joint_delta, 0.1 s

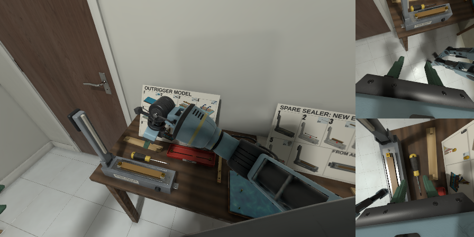R joints 66 6 -55 75 -127 85 -14, 531 38 156, 15 35 -93, 92 -39 0, 42. L joints 108 102 -96 129 -76 68 -31, 315 390 272, 27 -39 -88, -82 -57 0, 55. Torso joints 509. Base. Head -10 41. Camera 108 -15 642, 74 -14 -66, -18 -98 0

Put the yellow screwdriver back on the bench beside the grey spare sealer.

R521523516549526547521500 B500500500 E500500
